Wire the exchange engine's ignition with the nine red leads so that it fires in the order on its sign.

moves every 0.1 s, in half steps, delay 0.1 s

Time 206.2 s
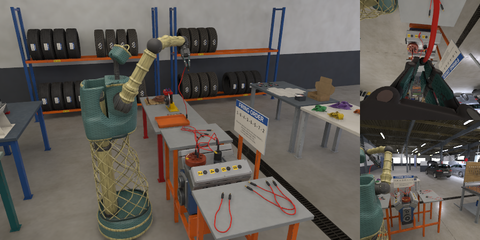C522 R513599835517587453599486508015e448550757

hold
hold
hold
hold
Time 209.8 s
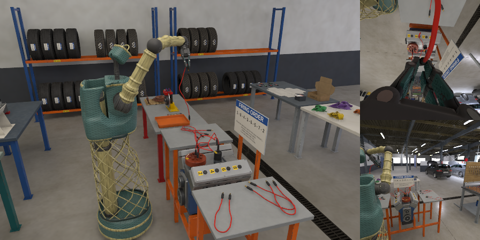C522 R513599835517587453599486508015e448550757

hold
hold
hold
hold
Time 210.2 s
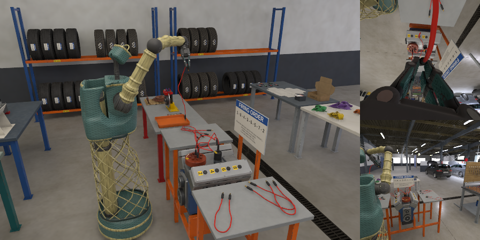C522 R513599835517587453599486508015e448550757

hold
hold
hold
R506506506503500500500
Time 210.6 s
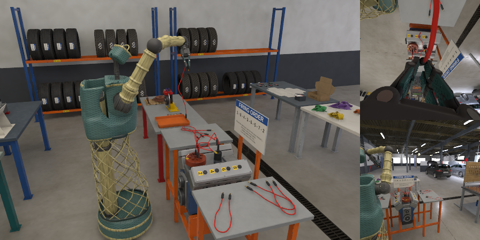C522 R513599835517587453599486508015e448550757

R515516510
R531532520503500500500
R546548530504500499500
R559562541506500500500e546534536
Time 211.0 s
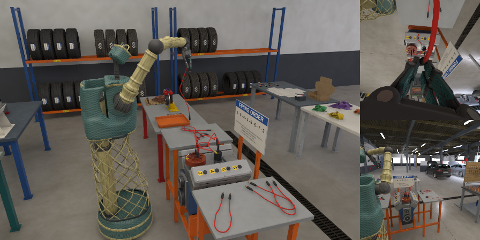C522 R517604838516587454599486508015e451552759

R569572545507500499500e556544540
R573576546507500499500e556548543
R574576548507500499500e553548546
R571574548509500497500e550550546
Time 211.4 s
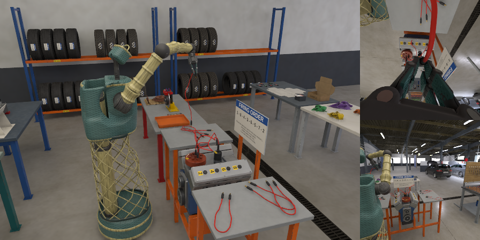C522 R532619847516589457599485507015e461560768

R567572546509500497500e547552543
R569574545507500499500e547556546
R571574545507500499500e545560549
R574576548509500497500e543564550
